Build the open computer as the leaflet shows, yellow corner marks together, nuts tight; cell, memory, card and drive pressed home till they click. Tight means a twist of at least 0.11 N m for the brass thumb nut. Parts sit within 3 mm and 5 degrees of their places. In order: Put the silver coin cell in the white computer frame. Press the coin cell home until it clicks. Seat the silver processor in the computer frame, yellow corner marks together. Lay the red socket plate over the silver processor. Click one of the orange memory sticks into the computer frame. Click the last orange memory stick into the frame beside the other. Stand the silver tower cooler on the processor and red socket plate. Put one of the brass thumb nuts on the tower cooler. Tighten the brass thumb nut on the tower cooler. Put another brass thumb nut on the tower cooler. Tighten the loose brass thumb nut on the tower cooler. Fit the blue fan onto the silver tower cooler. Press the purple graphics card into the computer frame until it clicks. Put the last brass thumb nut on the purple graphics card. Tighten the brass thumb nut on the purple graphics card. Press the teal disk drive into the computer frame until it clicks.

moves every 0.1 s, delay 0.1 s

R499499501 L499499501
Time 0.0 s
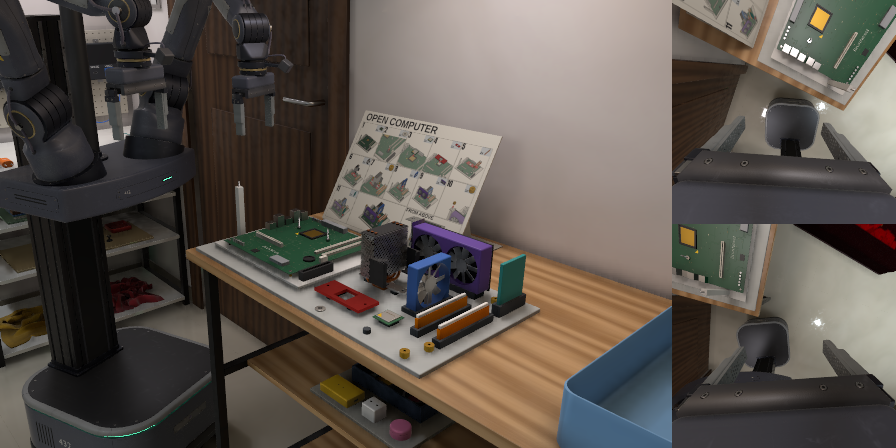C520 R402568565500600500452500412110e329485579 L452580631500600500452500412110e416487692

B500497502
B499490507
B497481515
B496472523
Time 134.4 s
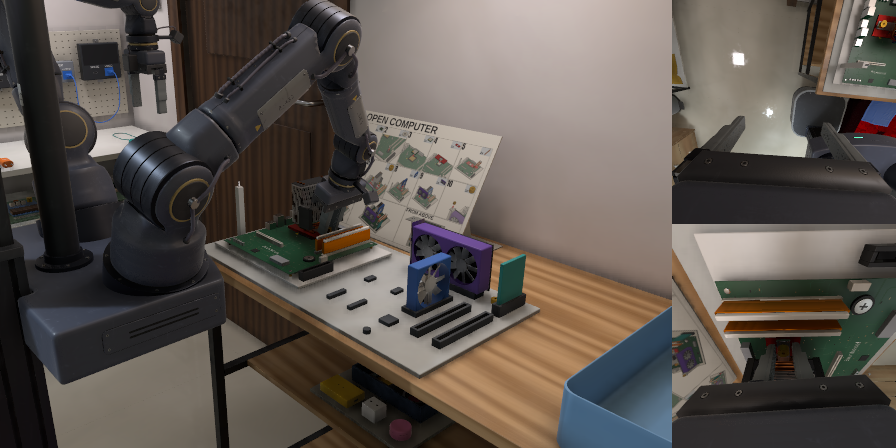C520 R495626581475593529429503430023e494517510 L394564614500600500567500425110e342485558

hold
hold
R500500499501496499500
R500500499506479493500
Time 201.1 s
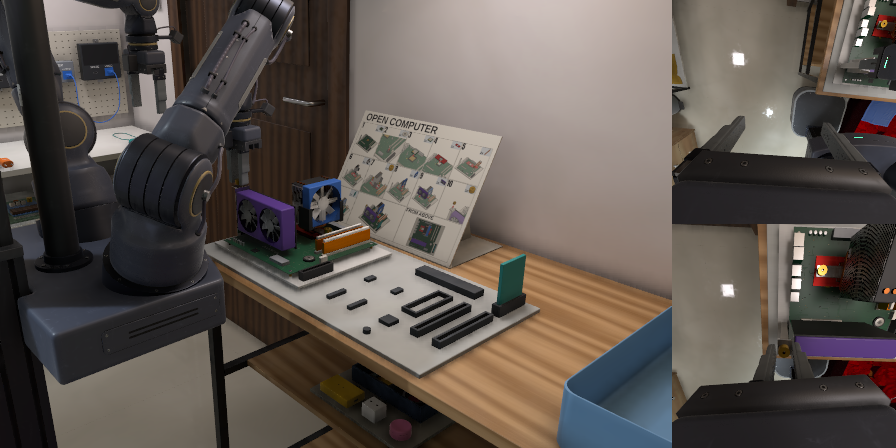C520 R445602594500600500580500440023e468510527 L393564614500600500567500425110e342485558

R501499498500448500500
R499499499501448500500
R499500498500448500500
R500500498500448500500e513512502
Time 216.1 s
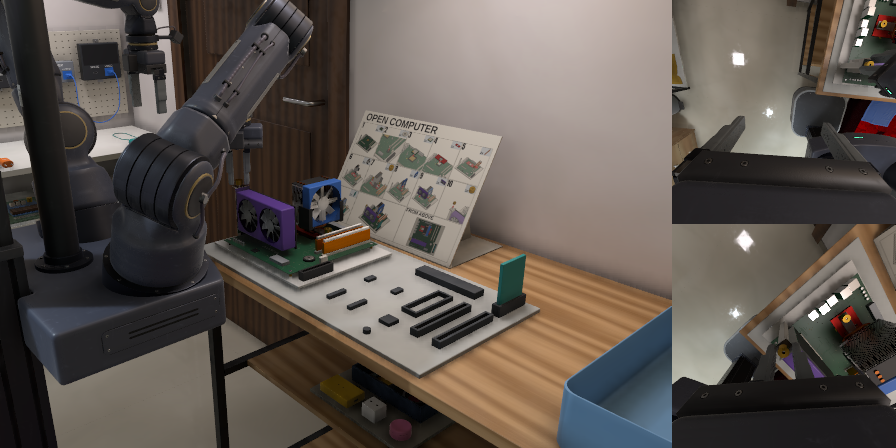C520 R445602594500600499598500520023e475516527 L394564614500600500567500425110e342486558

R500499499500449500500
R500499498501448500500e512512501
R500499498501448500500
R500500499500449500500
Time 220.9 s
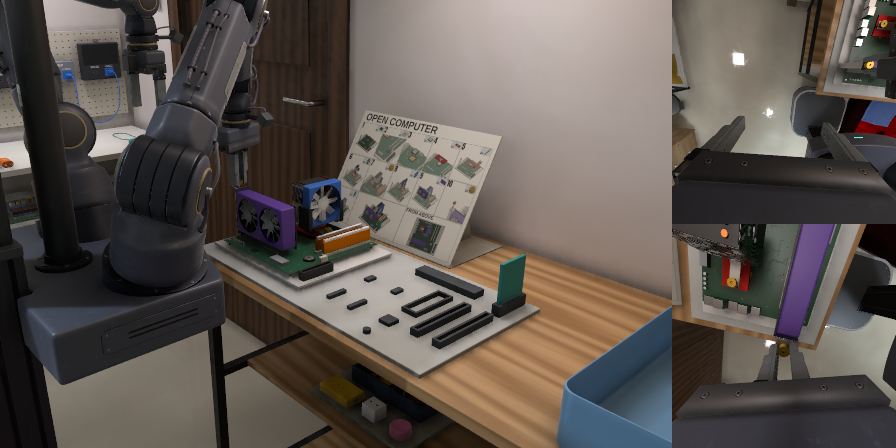C520 R445602595499600500449500414016e458506527 L393564614500600500567500425110e342486559

hold
R502499499500500499510
R502499498500500499507
hold
hold
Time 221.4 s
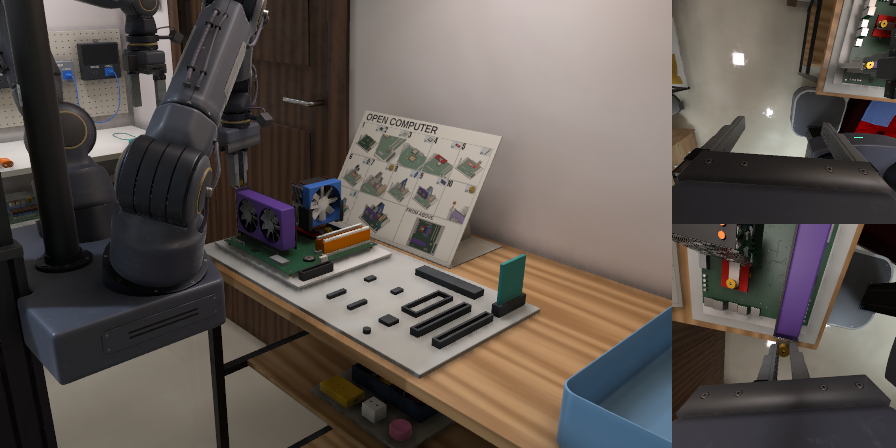C520 R445602595500600500448500415021e457505527 L394564614500600500567500425110e342486559

R500499499500499500500
hold
hold
hold
R500500498500488500500e507503501
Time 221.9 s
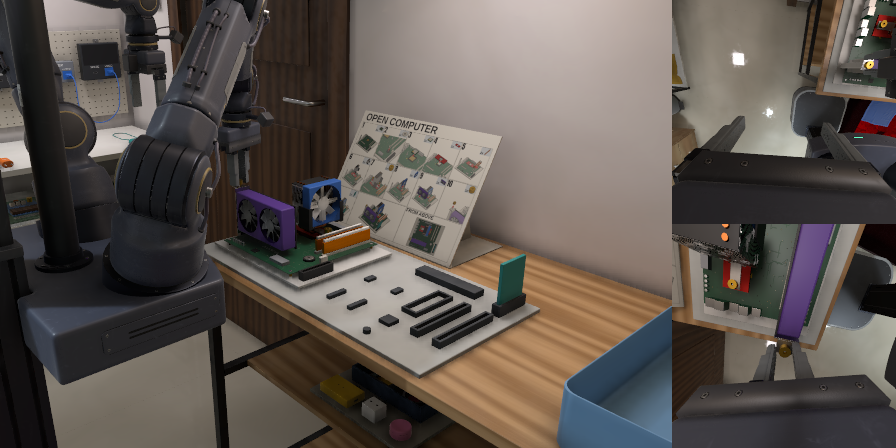C520 R445602595500600500448500414023e457505527 L394564614500600500567500425110e342486558

R500500498500467500500
R500500498500454500500
R500499499500450500500
R500499499500448500500
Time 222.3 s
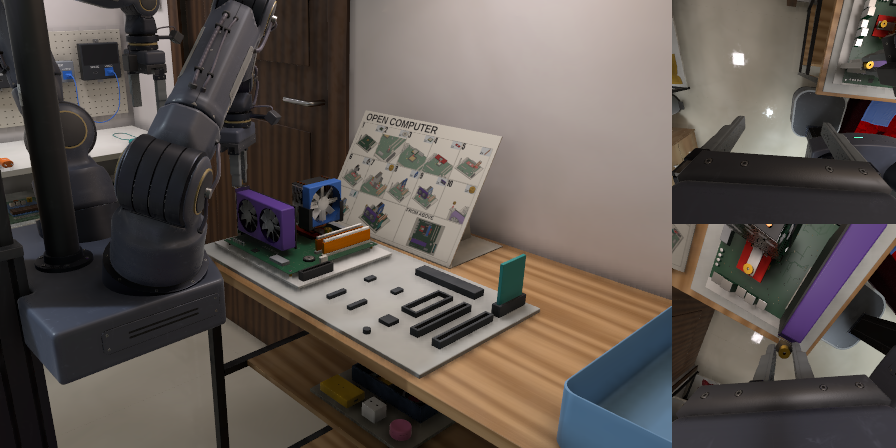C520 R445602594500600500487500401023e462507527 L394564614500600500567500425110e342485558

R500499499500448500500e517510501
R500499499500448500500
R500499499500447500500
R500499499500449500500
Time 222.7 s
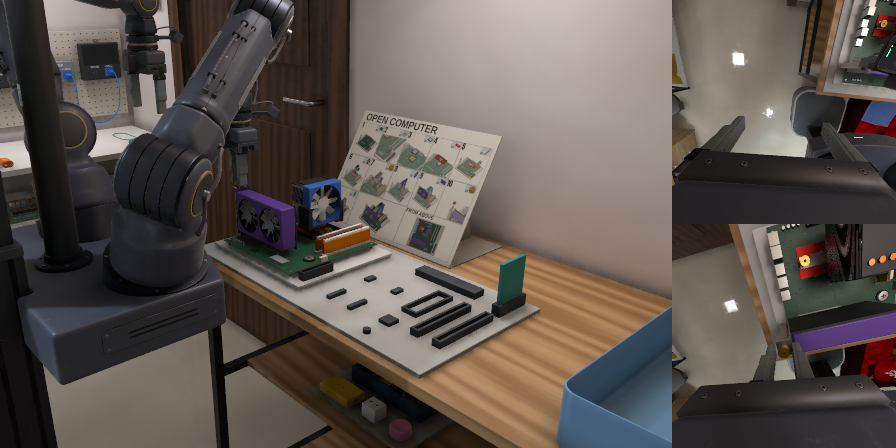C520 R446602594500600500562500421023e468511527 L394564614500600500567500425110e342486558

R500500498500449500500
R500500498500448500500e515511501
R500499499500449500500
R500499499500449501500
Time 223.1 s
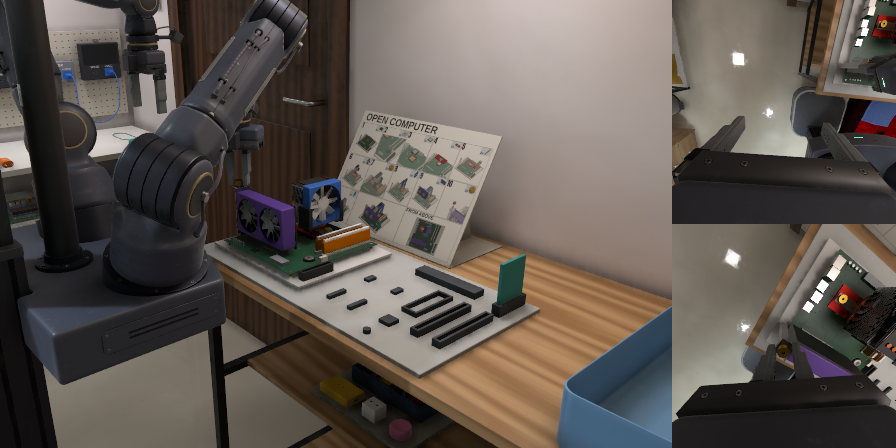C520 R445602594500600500599500488023e474515527 L394564614500600500567500425110e342485558

R500499499500448500500
R500500499500449500500
R499500499500447500500e511513501
R500499498501448500500
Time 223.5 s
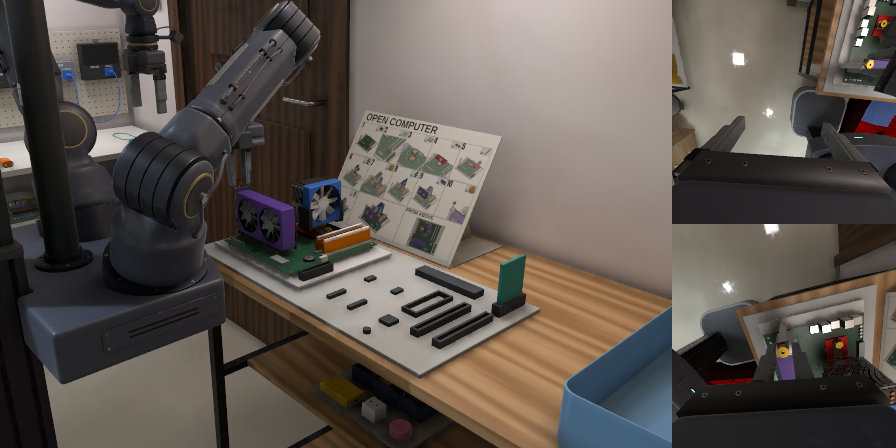C520 R445602594500600499579500561023e478519528 L394564614500600500567500425110e342485558

R500499498500448500500
R500499499500449500500
R500499499500448500500e509513502
R500499498500449500500
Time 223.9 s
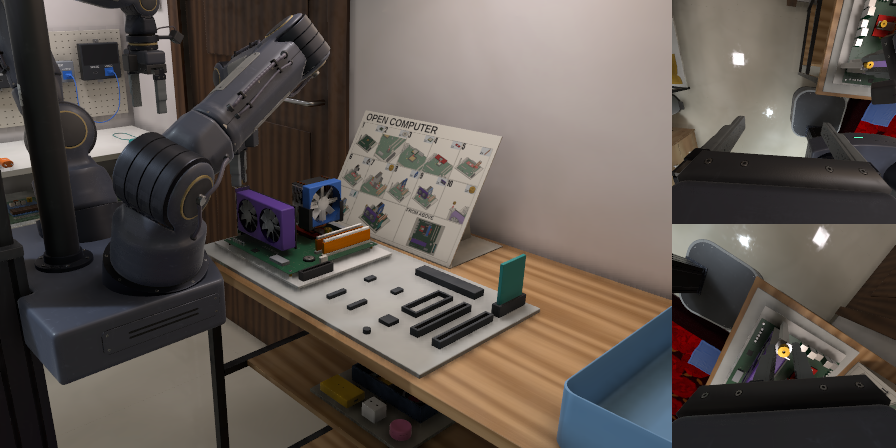C520 R445602595500600500512500599023e482524528 L394564614500600500567500425110e342486558

R500500499500449500500
R500500499501449500500
R500500499501447500500e507512501
R500499498500449500500
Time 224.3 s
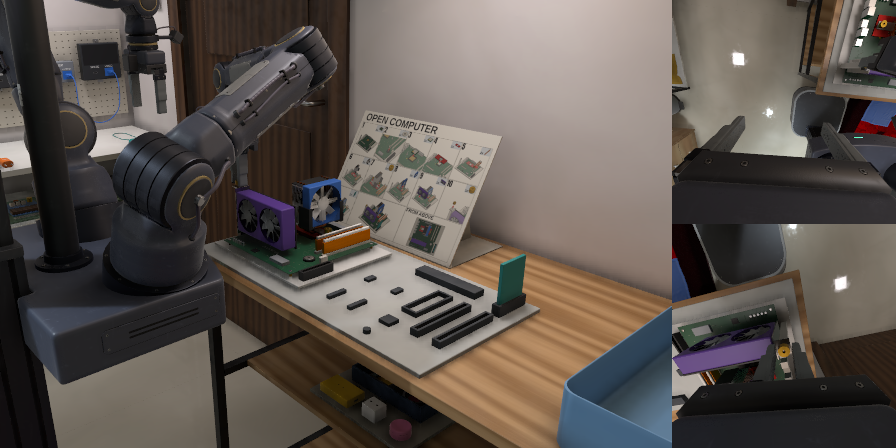C520 R446602594500600500432500573023e486530529 L394564614500600500567500425110e342486558

R500499499500448500500
R500499499500448500500e505511502
R499499499500448500500
R500500499500461500500
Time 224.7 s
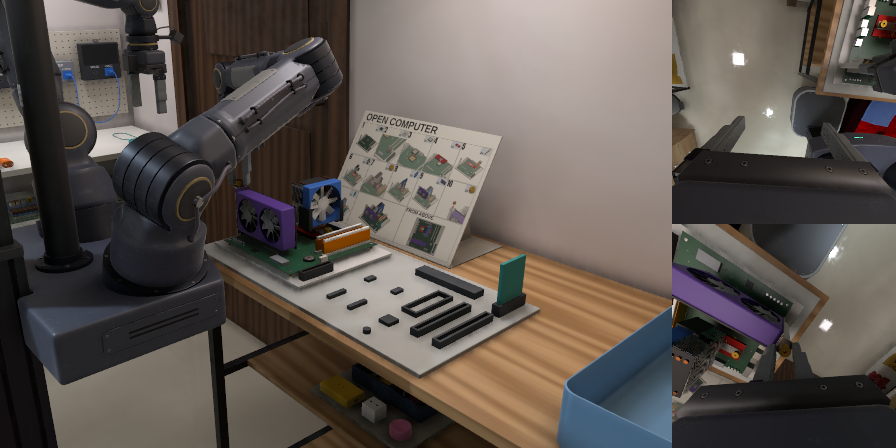C520 R446602594500600500401500512023e488533529 L394564614500600500567500425110e342486558

R500499499500481500500
R500499498
hold
R500499499500501500477
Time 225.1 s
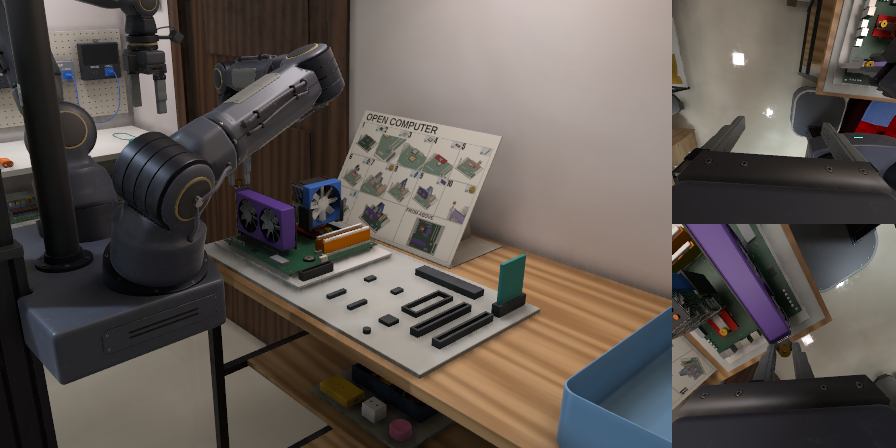C520 R445602594500600500403500475023e489535530 L394564614500600500567500425110e342486558

hold
hold
hold
hold
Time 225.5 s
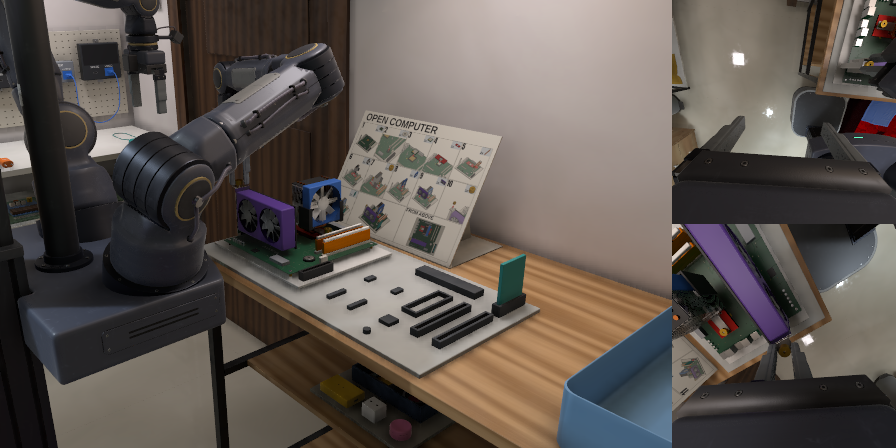C520 R445602594500600500403500476016e488535530 L394564614500600500567500425110e342486558

hold
R501500499501511500500
R501500499501532500500e499496499
R501500499500547500500
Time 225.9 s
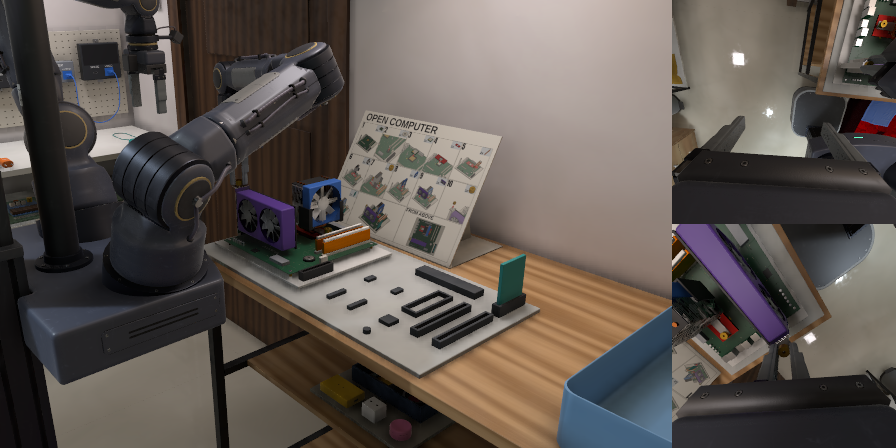C520 R445602594500600500401500489016e489534530 L393564614500600500567500425110e342485558

R501500499500552500500e496492499
R501500499500553499500
R501500499500553500500
R501500499500552500500e495491499
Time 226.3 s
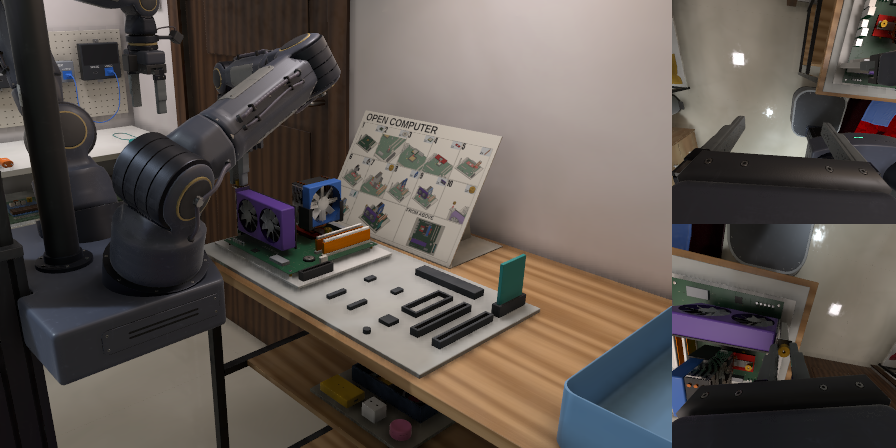C520 R445602594500600500428500569016e486529529 L394564614500600500567500425110e342486558

R501500499500552499500
R501499499500553499500
R501499499500553500500e493491500
R501499499500552500500
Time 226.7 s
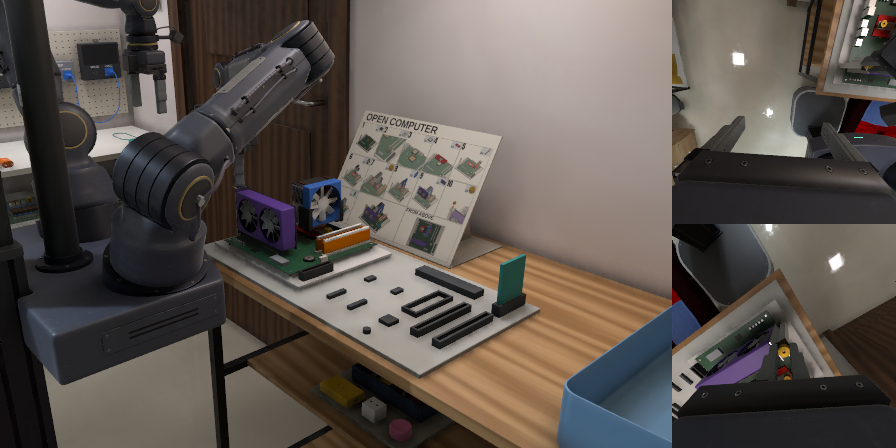C520 R445602594500600500487500599016e484526528 L394564614500600500567500425110e342486559

R501499499500553500500
R500499499500553499500
R500499499499552500500e491491500
R500499499500552500500
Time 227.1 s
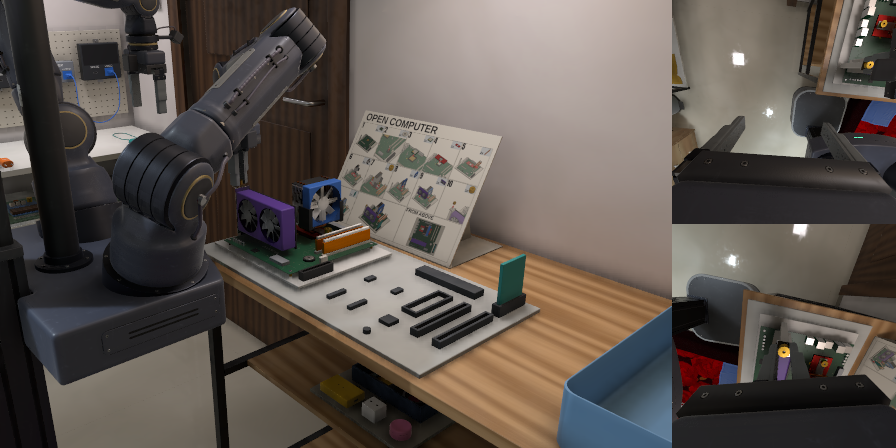C520 R445602594500600500561500579016e480521528 L394564614500600500567500425110e342486558

R501499499500553500500
R501499499500552500500e491491500
R501499499500552499500
R501499499500552500500
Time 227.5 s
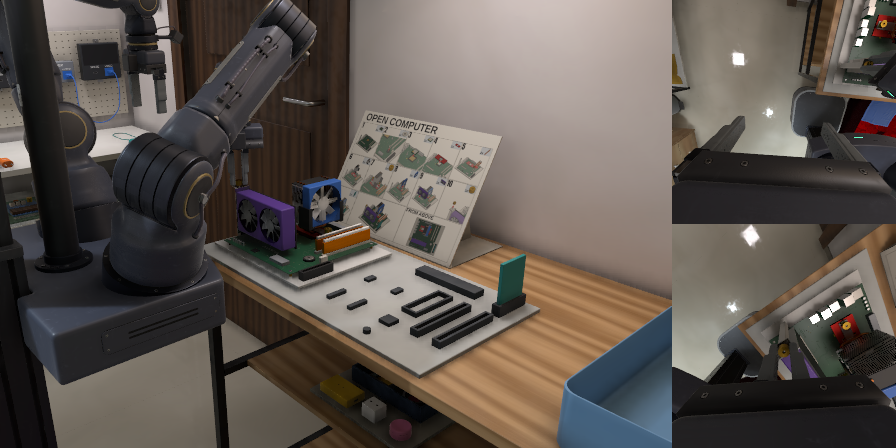C520 R445602594500600500600500503016e475516527 L394564614500600500567500425110e342485559

R501499499500552500500
R501499499500552500500e488492500
R501499499500551500500
R501499499500552499500
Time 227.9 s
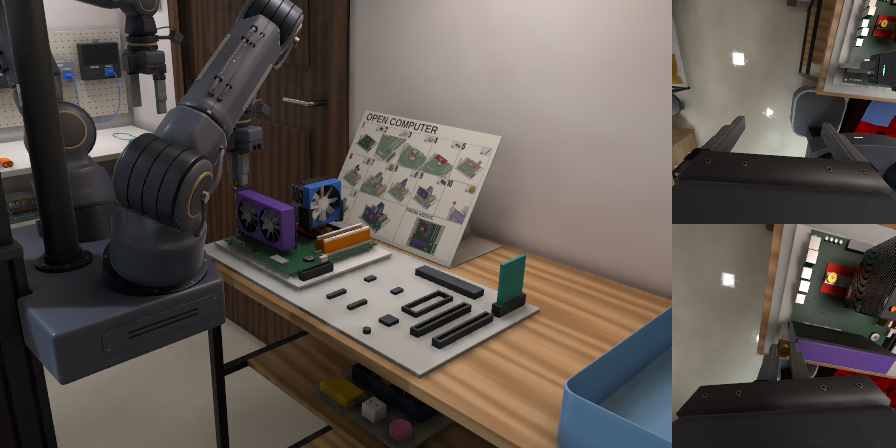C520 R445602594499600500573500431015e470512527 L393564614500600500567500425110e342486559

R501499499500552499500
R501499499500552500500e487493500
R501499499500552500500
R501499499500552499500
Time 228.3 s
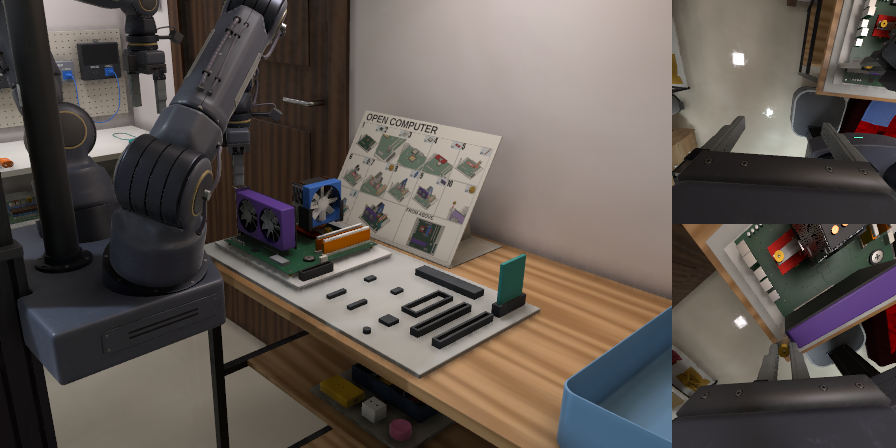C520 R445602594499600500512500401015e465509527 L393564614500600500567500425110e342486558

R501499499500552499500
R501499499500541500500
R501499499500520500500
Re501501501
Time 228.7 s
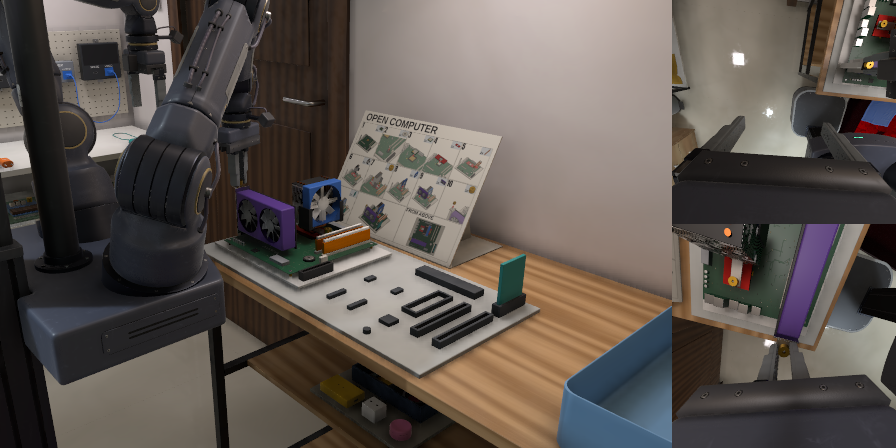C520 R445602594499600500449500414015e459506527 L393564614500600500567500425110e342486558

hold
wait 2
R501499499500499499510
R501499499500499499507
hold
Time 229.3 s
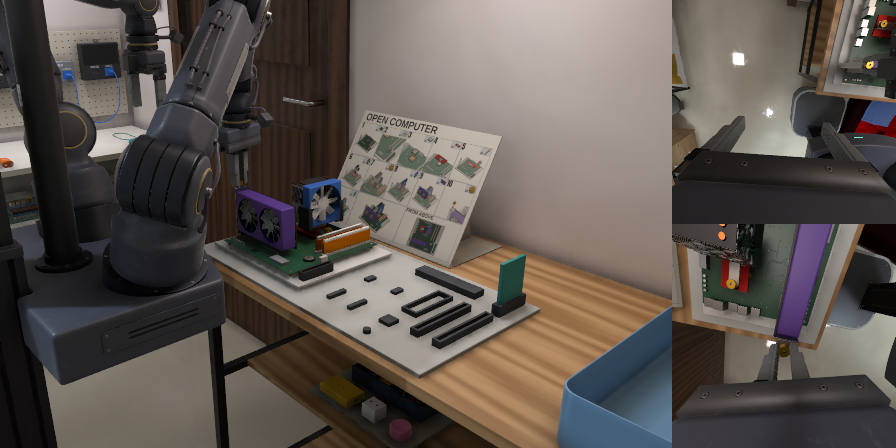C520 R445602594500600500448500415015e459506527 L394564614500600500567500425110e342486559

hold
hold
hold
R500500498500488500500
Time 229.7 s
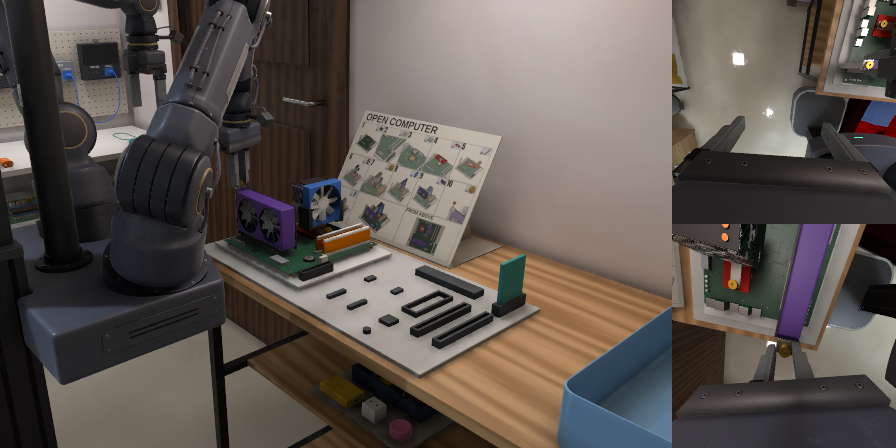C520 R446602595500600500448500414022e459506527 L394564614500600500567500425110e342486558

R500500498500467500500
R500500498500453500500
R500500499500449500500
R500499499500449500500e518510502
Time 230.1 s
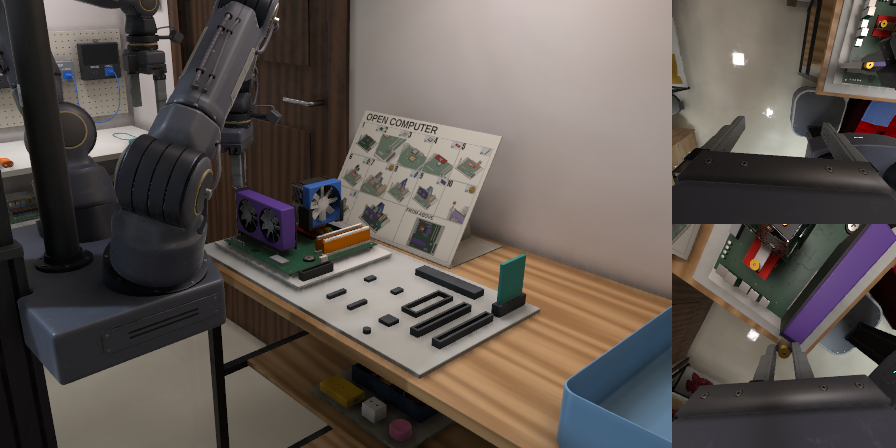C520 R446603594500600500498500400022e462507527 L394564614500600500567500425110e342486558

R500499499500449500500
R500499499500448500500
R499499498500449500500
R500499498500449500500
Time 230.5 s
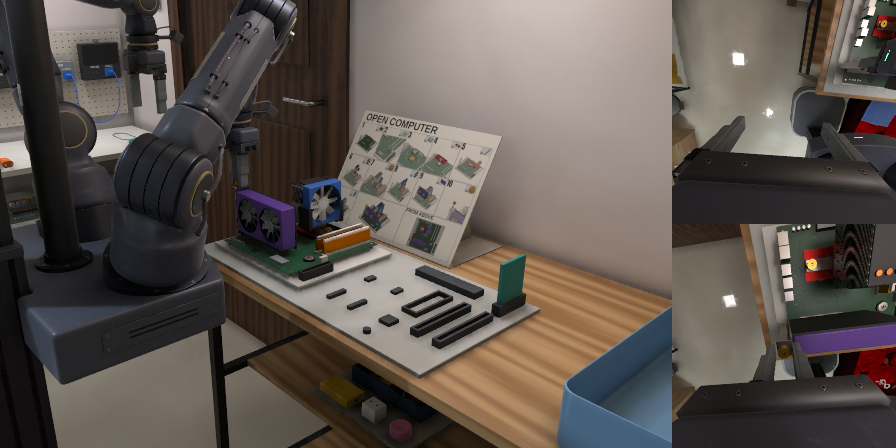C520 R446602594500600500569500427022e469511527 L394564614500600500567500425110e342485558

R500500499500448500500
R500500499500448500500e514513502
R500499499500449500500
R500499498500449500500
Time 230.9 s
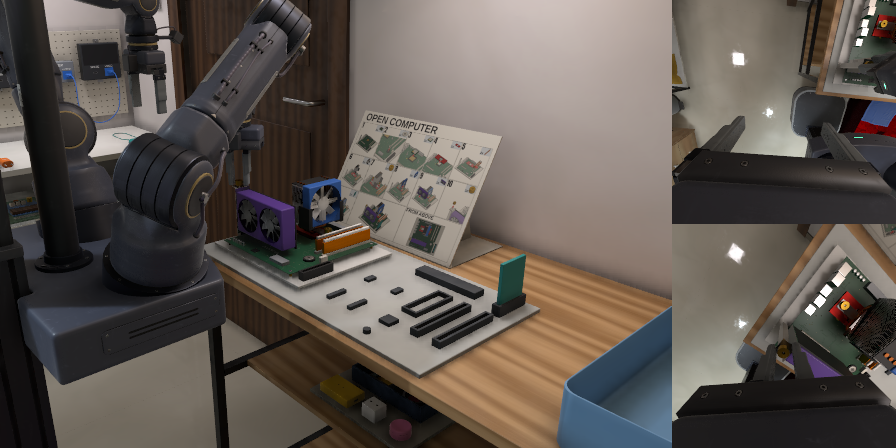C520 R446603594500600500600500497022e474515527 L393564614500600500567500425110e342486558

R500499499500448500500
R500500499500449500500
R499499499500448500500e511513502
R500499498500449500500
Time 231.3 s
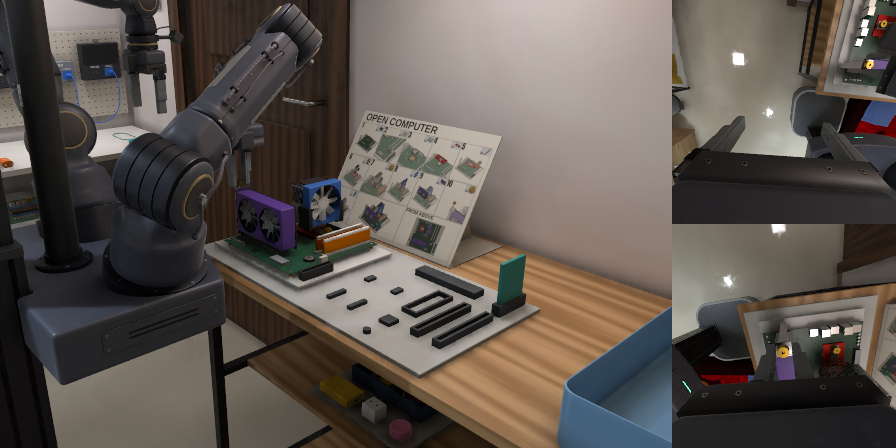C520 R445603595500600500572500569022e479520528 L394564614500600500567500425110e342486558

R500500498500449500500
R500500499500448500500
R500499499500448500500e508512502
R500499499501449500500
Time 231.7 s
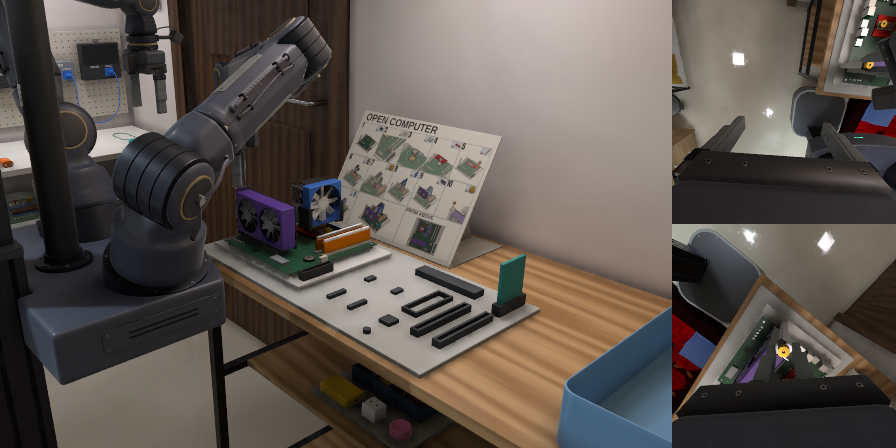C520 R445603594500600499502501600022e483524529 L394564614500600500567500425110e342486558

R500499499501449500500
R500499498500449500500
R500500499500448500500e507513502
R500500499500449500500
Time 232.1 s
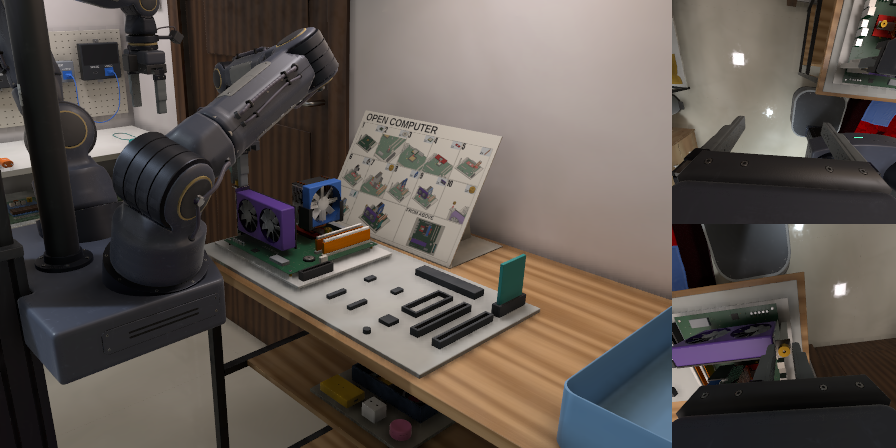C520 R446602594500600500432500573022e486529529 L394564614500600500567500425110e342485558

R500499499500448500500
R500499498500448500500e505510501
R499499498501448500500
R500500499500461500500
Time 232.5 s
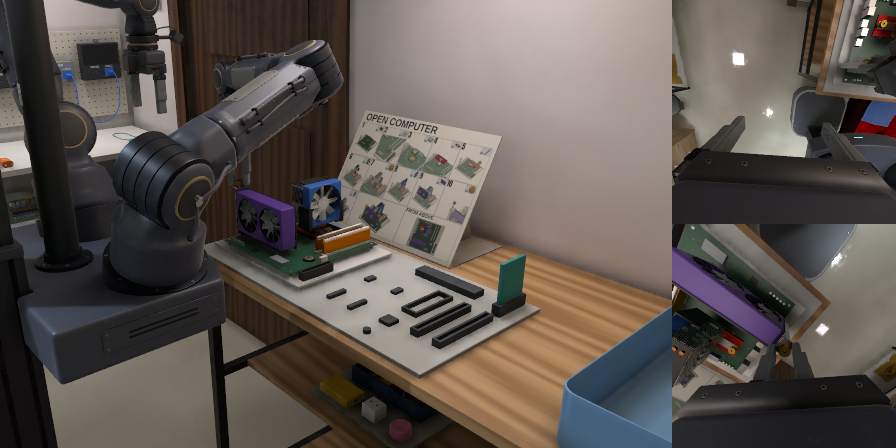C520 R446603594500600500400500503022e488533530 L394564614500600500567500425110e342485558

R500499499500480500500
hold
hold
R500499499500501500477
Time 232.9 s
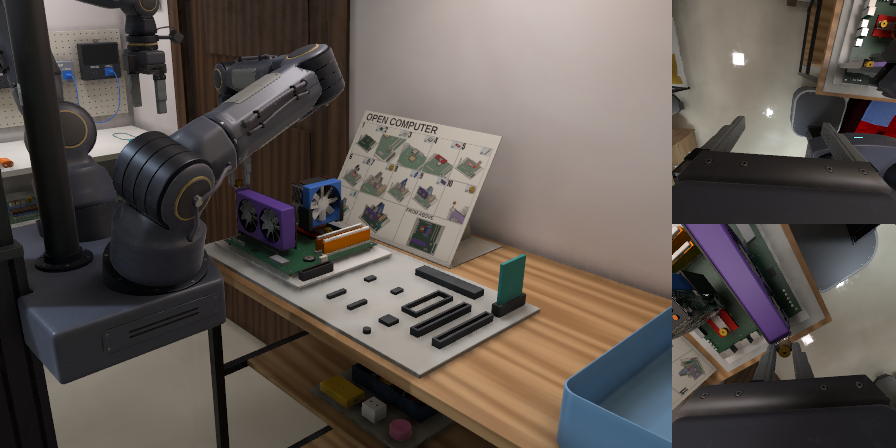C520 R445602594500600500403500476022e489535530 L394564614500600500567500425110e342485558

hold
hold
hold
hold
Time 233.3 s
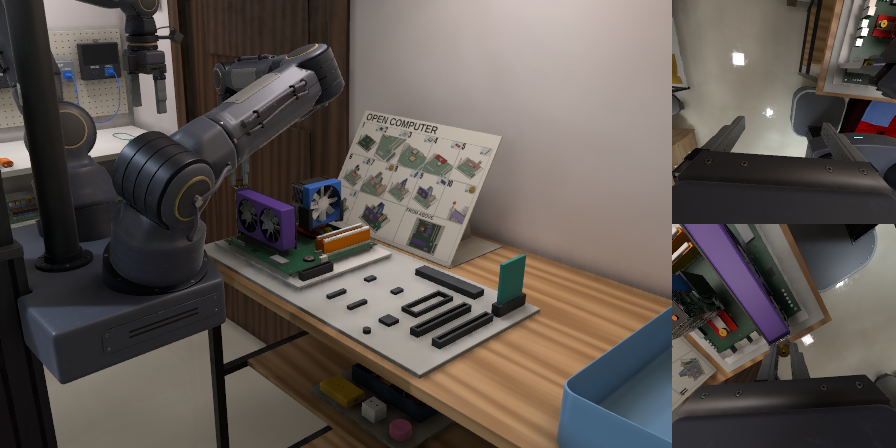C520 R445602594500600500403500476015e489535530 L393564614500600500567500425110e342485558

hold
R501500499500512500500e500501500
R501500499500534500500
R501500499500549500500e497493499
R501500499500554500500
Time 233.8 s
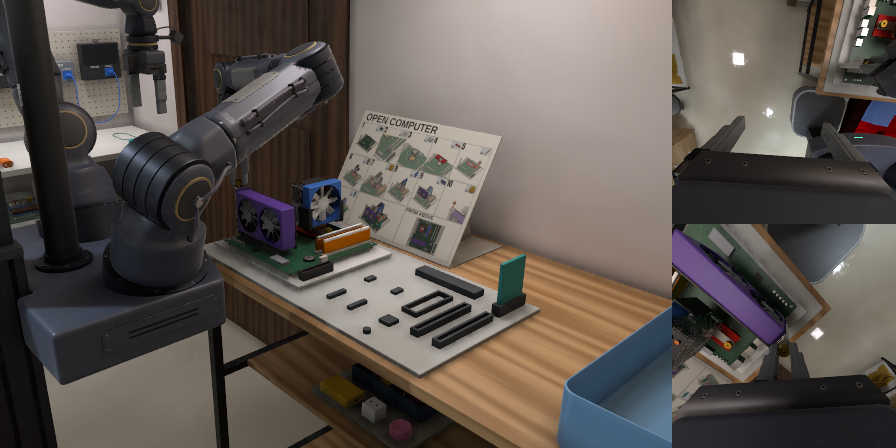C520 R445602594500600500400500509015e488534530 L394564614500600500567500425110e342486558

R501500499500556499500
R501500499500556499500e495490498
R501500499500555500500
R501500499500554500500
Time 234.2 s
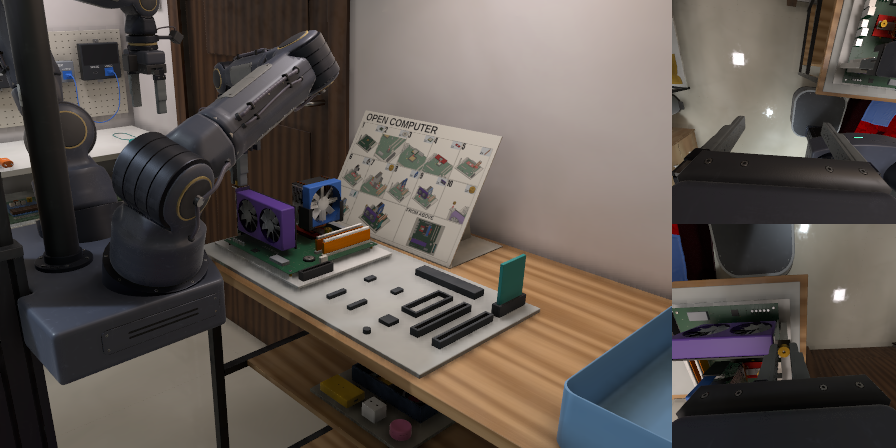C520 R445602594500600500440500580015e486530529 L394564614500600500567500425110e342486559

R501500499500555499500e493490499
R501499499500554499500
R501499499500556500500
R501499499500554500500
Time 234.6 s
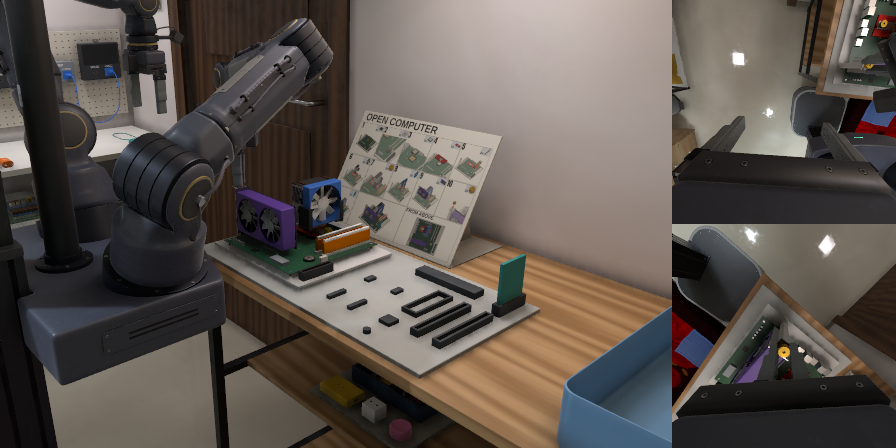C520 R445602594500600500517500598015e483525528 L394564614500600500567500425110e342486558

R501499499500555499500e491490500
R501499499499554499500
R501499499500555500500
R501499499500556500500
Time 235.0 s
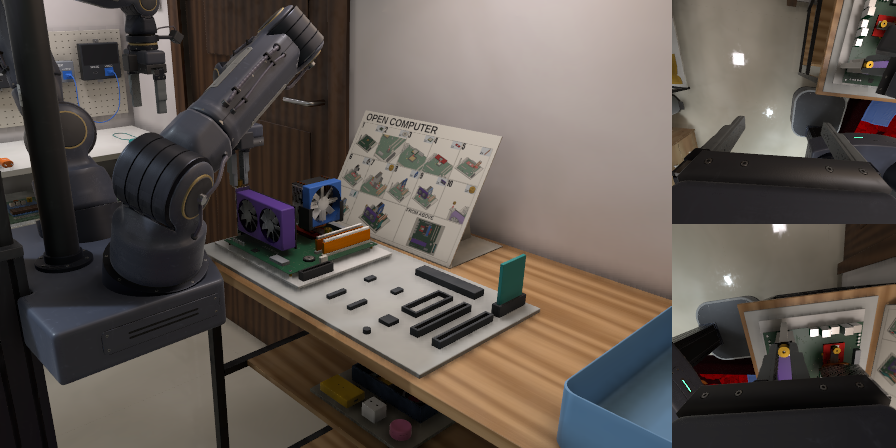C520 R445602594500600500589500545015e478519528 L394564614500600500567500425110e342486558

R501499499500555500500
R501499499500554500500e490491500
R501499499500554500500
R501499499500554500500
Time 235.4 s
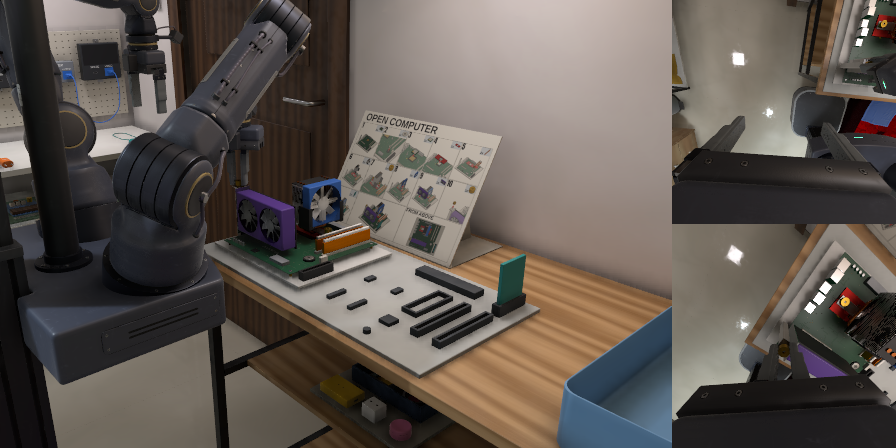C520 R445602594499600500597500474015e474515527 L394564614500600500567500425110e342485559

R501499499500555499500
R501499499500556499500e487492500
R501499499500555500500
R501499499500555500500
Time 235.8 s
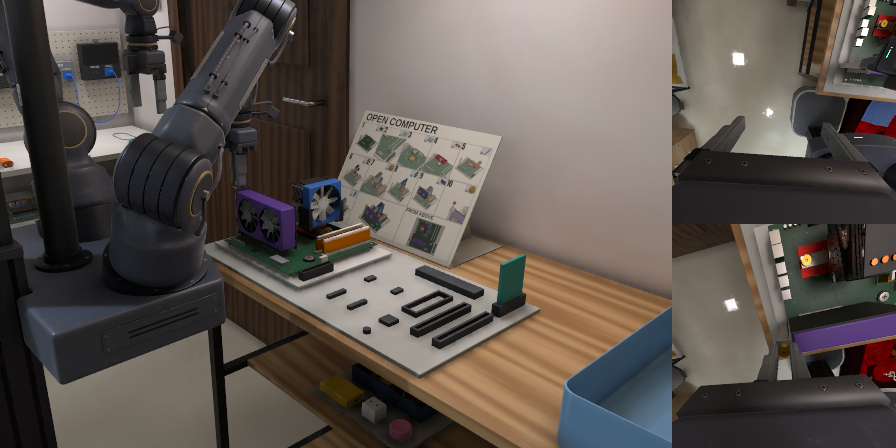C520 R445603594499600500545500411015e469511527 L393564614500600500567500425110e342485559

R501499499500554499500
R501499499500555499500
R500499499500542500500
R500499499500520500500
